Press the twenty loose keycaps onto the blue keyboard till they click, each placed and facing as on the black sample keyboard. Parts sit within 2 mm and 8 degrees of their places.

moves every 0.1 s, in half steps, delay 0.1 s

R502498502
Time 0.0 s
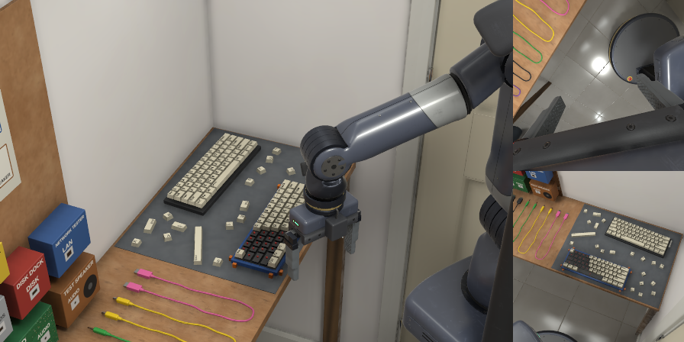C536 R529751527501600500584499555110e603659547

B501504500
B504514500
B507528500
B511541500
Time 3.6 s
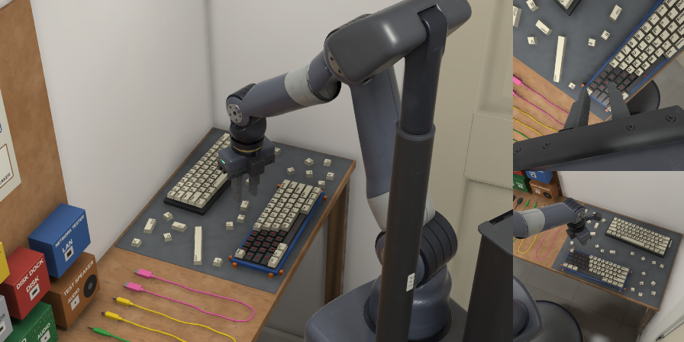C536 R493778610495600505583501556028e543665560

R519534631504500501500
R519534631504500501500
R519534631504500503500
R520536633504500503500
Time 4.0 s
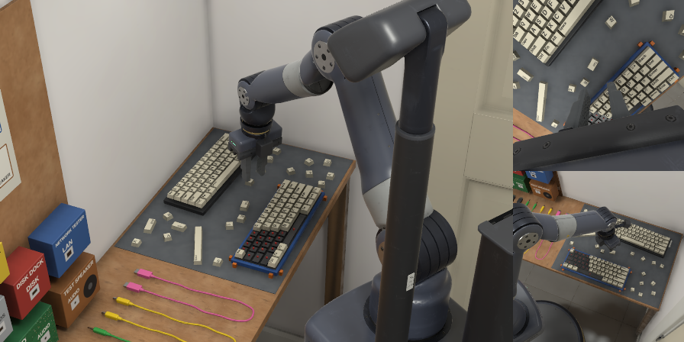C536 R497786639494600508582500557028e539675578

R519536631506498501500
R519534625
R515530615504500501500
R514524593
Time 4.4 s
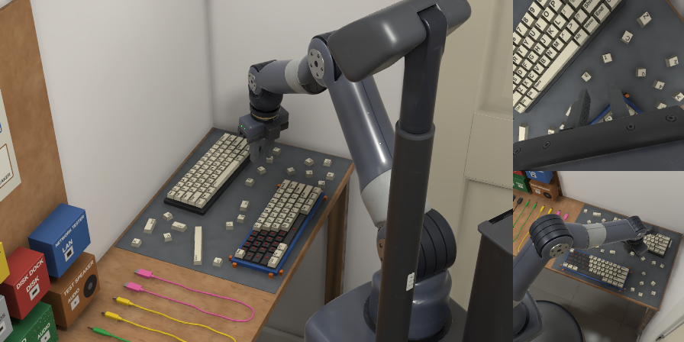C536 R500793666493599510582500557028e538688595

R510516559
R504506528502500502500
hold
R500498500
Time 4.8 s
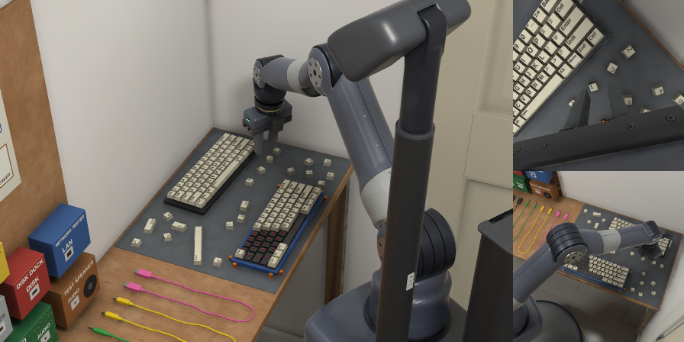C536 R502797677492599511582501557028e538698604

hold
R498502498
R492516497
R485532494
R485540494
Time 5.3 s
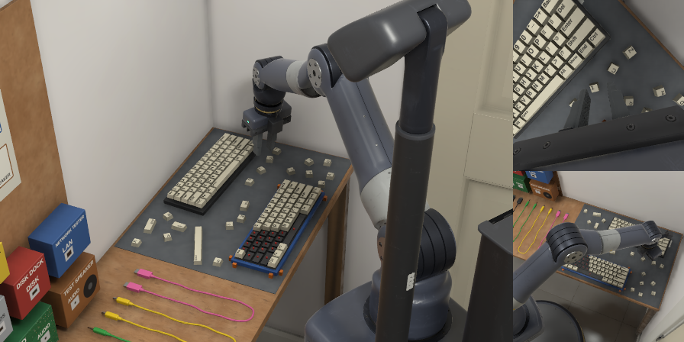C536 R501798677492599511582500557028e537699604

R489536493
R496522497
R500510498
R500502500
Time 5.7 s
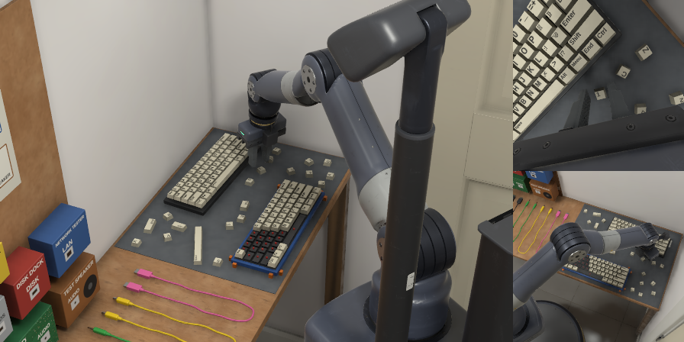C536 R498806676492599511582500557028e535703606

hold
hold
R502498498
R502500498500502498500
R502508498
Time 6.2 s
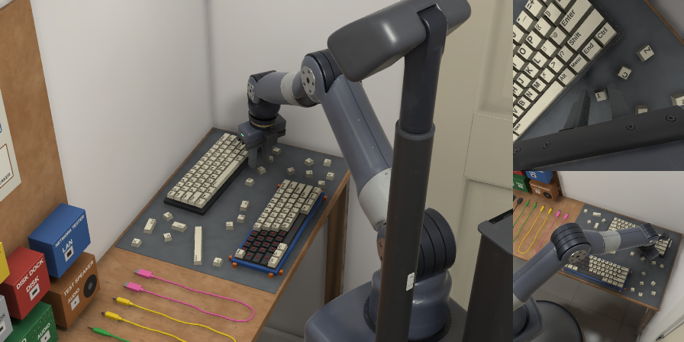C536 R498806677492599511582500557028e535704606

R502516498
R502512500
hold
hold
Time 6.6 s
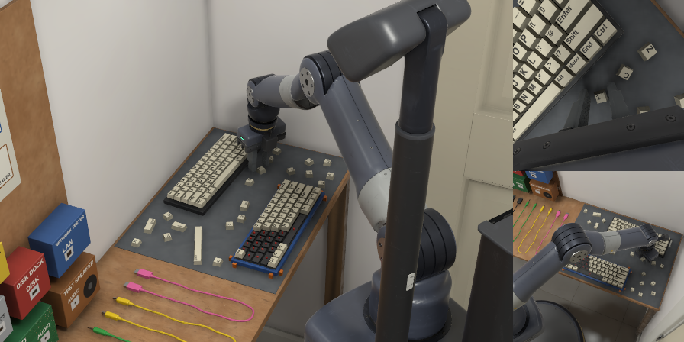C536 R498809676493599511583500556028e534705607

R502498498500500500483
hold
hold
hold
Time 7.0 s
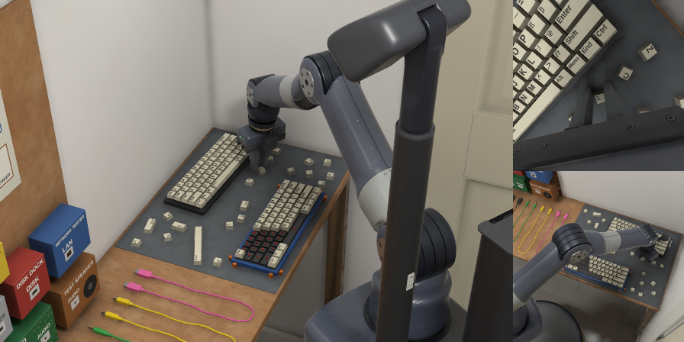C536 R498809676493599511583500556015e534705607

hold
R502498500500500500496
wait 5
R502498498
hold
hold
R502498498
hold
R502494498
R502480500
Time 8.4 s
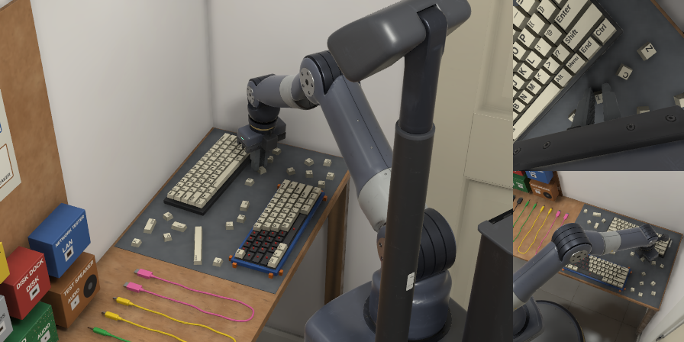C536 R498809676493599511583500556014e534705607

R501466494
R496458472500496502500
R493456444500488500500
R488458413500482500500
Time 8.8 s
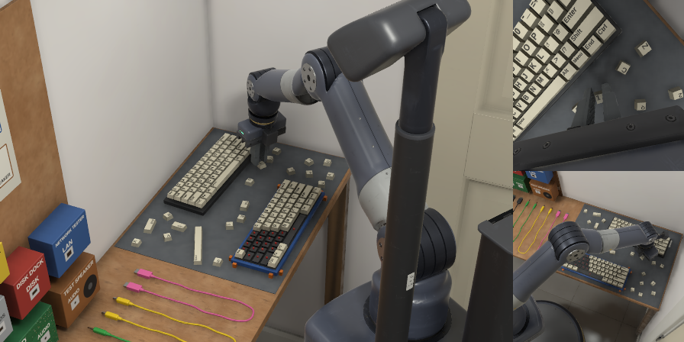C536 R498803674492599511582500557014e535700604

R485466389500478500500
R484476379500474500500
R483484375498474500500
R483492375498474500500
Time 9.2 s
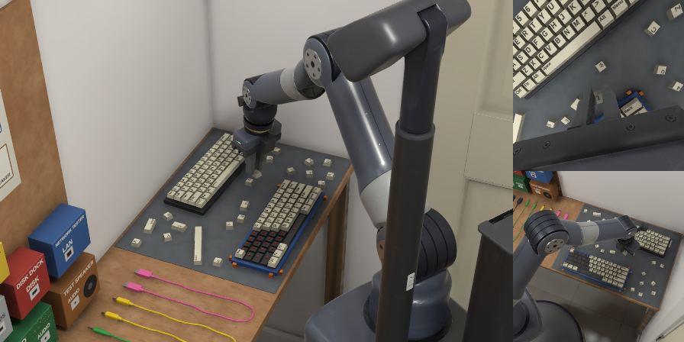C536 R495796652491599510572499570014e536685590

R483496375500474500500
R483498375500474500500
R484500377498474500500
R486502379498474500500
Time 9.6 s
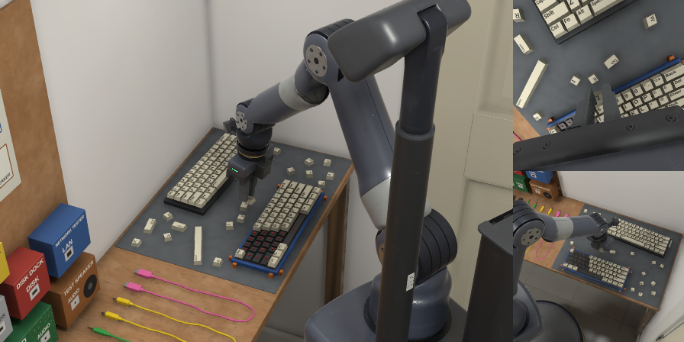C536 R492795625489599509557499582014e535675576

R487506389498476500500
R490516413498482500500
R493524444498488500500
R496520472
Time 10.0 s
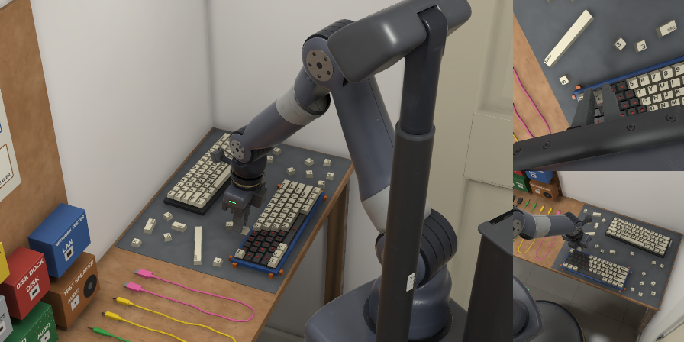C536 R489797602488599506542500591014e534671566

R501512492
hold
hold
hold
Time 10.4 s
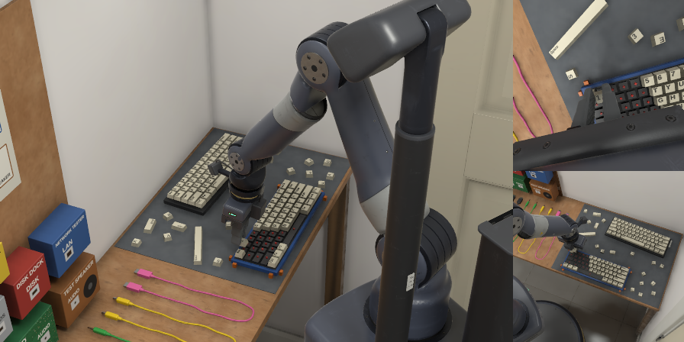C536 R488800598488599505540500592014e532672566

hold
R502510500
R504518499
R504516499
R502508500502502500500
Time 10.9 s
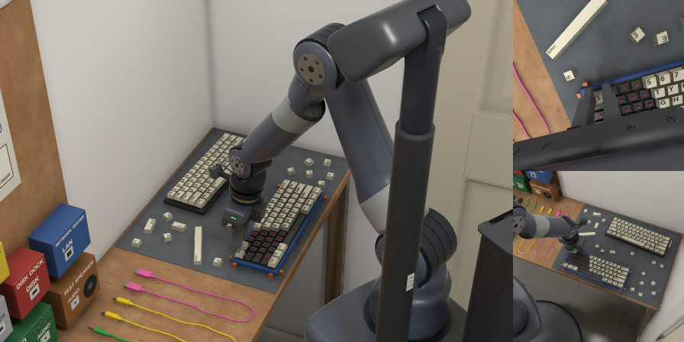C536 R489803598488599505540500592014e531673567

R502504500
R502502500500500500510
R502500500498500500507
hold
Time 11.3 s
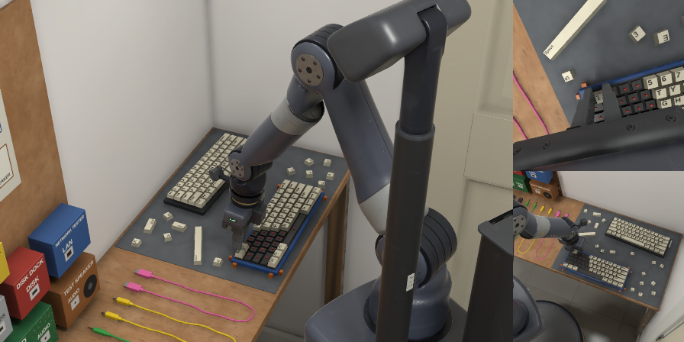C536 R489803598488599505540500592019e530674568

hold
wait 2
R502492500
R502488500
R502490500
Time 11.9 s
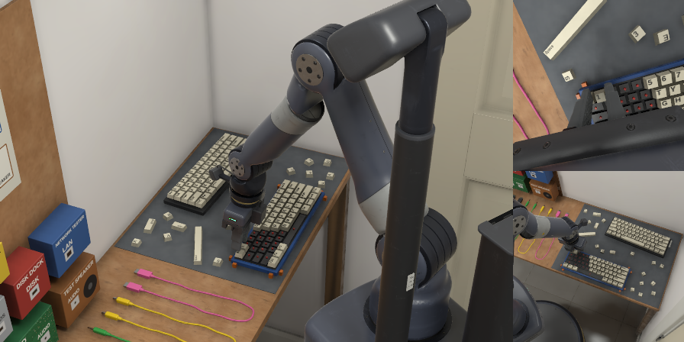C536 R489803598488599505540500592021e530673568

hold
R502498500
R502498500500500500479
hold
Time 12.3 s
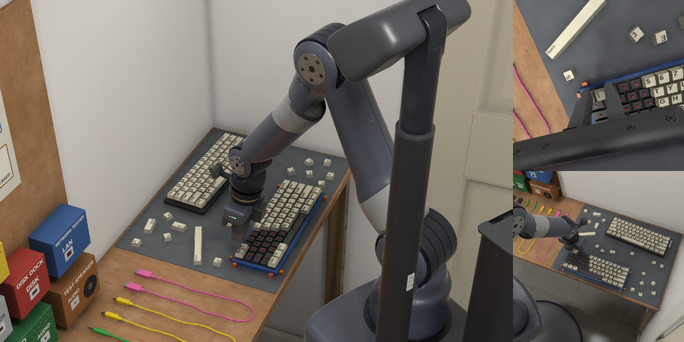C536 R489802598488599505540500592021e531673567

hold
hold
hold
hold
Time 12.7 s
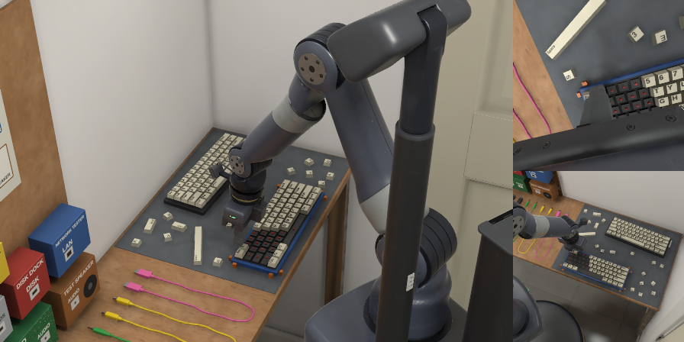C536 R489802598488599505540500592000e531673567

R502500500
R502506500
R502514500
R502522500
R502524500
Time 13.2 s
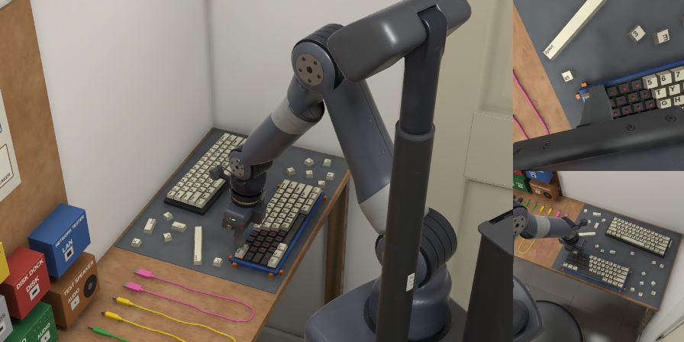C536 R489803598488599505540500591000e530674568

R504526497
hold
hold
R502504498500500500528
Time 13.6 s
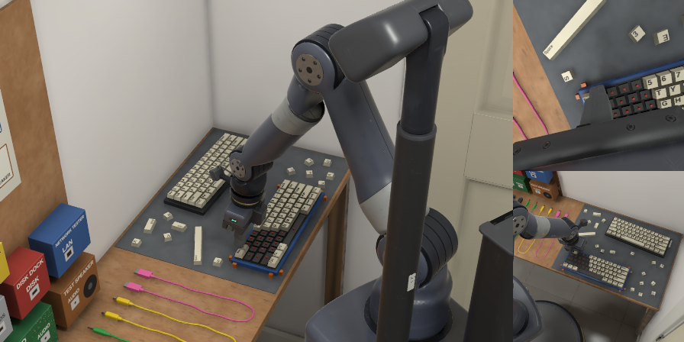C536 R489804598488599506540500591000e530674568

R504484501500502500500
R513466524500516500500
R525458553500534500500
R542472585500554500500
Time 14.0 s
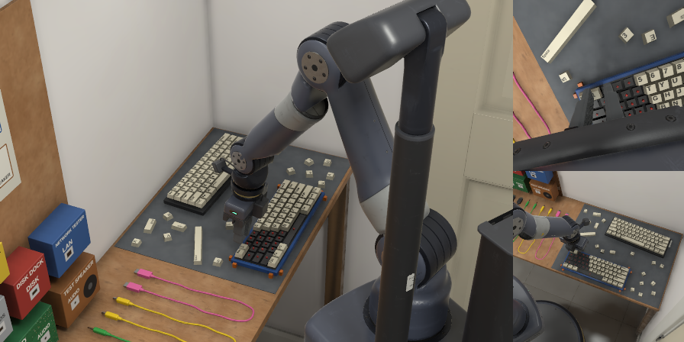C536 R491799602489599507548500588023e532672567

R553490608500570500500
R558498617500576500500
R560498619502578500500
R562498619502578500500
